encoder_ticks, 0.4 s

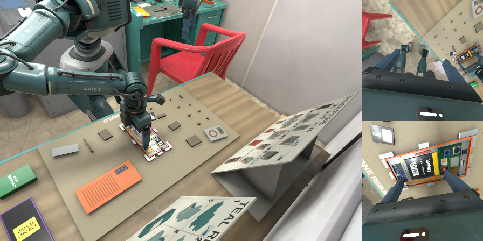R joints 58 86 -73 119 81 -78 -22, 342 -390 27, -1 0 -100, 82 -57 -1, 104. L joints 111 6 -86 82 -70 98 -101, 414 -48 273, 0 0 -100, 0 -100 0, 110. Torso joints 403. Base. Camera 543 -834 614, -9 69 -72, 96 25 12
2704,3022,1221,3398,2969,1156,1803,104,3314,2112,1066,2985,1255,3165,899,110,403,0,0,2048

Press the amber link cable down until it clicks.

2710,3026,1229,3402,2977,1144,1802,104,3314,2112,1067,2985,1255,3165,899,110,403,0,0,2048
